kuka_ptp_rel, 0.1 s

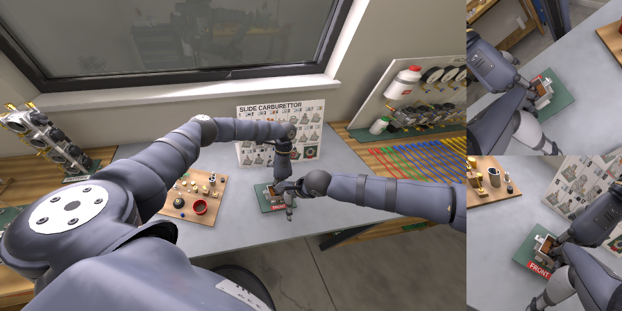R joints 92 16 -121 101 72 -43 55, 439 22 50, -30 -13 -95, 70 64 -31, 71, tips 15 -12 123, 15 104 124, 6 44 74, -10 40 66, -21 40 59. L joints 74 20 -91 63 102 -85 -96, 538 110 47, 12 23 -96, 75 62 24, 72, tips 15 12 123, 15 -106 124, 6 -44 75, -9 -40 66, -21 -39 59. Torso joints 720. Base. Head 32 48. Camera 117 42 629, 56 36 -74, 54 -84 0

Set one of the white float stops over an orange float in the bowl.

L: PTP_REL {A1 -0.08, A2 0.04, A3 -0.02, A4 0.15, A5 -0.06, A6 0.10, A7 0.09}
L: GRIP(71.9)
